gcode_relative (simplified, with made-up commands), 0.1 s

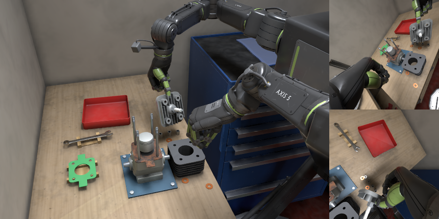R 347 -371 156, -9 53 -84, 18 -82 -54, 14, tips 17 8 125, 19 30 94, 6 44 74, -10 40 66, -22 39 59. L 366 -39 215, 1 0 -100, -78 62 0, 0, tips 15 -44 124, 24 -52 125, 6 -53 125, -10 -41 60, -22 -40 55. Base. Camera 666 440 706, -31 -76 -57, -93 38 0

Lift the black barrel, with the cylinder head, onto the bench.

T1 G91 G1 X-4.8 Y2.8 Z-1.2 A3.2 B1.4 C-4.4 S17.8
T1 M100 (index) 0.0 -0.2 -1.3
T2 G91 G1 X0.0 Y0.0 Z0.0 A0.0 B0.0 C0.0 S0.5
